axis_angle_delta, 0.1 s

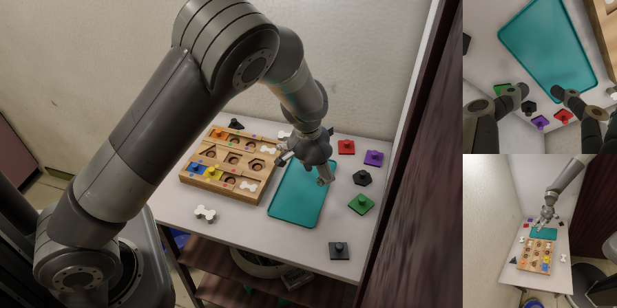R 592 180 114, 16 6 -99, -11 99 4, 33, tips 0 -29 176, 30 125 156, 0 27 178, -30 125 157. Base. Camera 234 -392 914, 16 67 -72, 93 -36 -12

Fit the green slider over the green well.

position: 4.1 -3.3 -0.1; rotation: -0.12 -0.20 -0.97 6.7; gripper: 3.3; thumb: 0.0 0.0 0.0; index: 0.0 0.0 0.0; middle: 0.0 0.0 0.0; ring: 0.0 0.0 0.0
base: 0.0 0.0 0.0
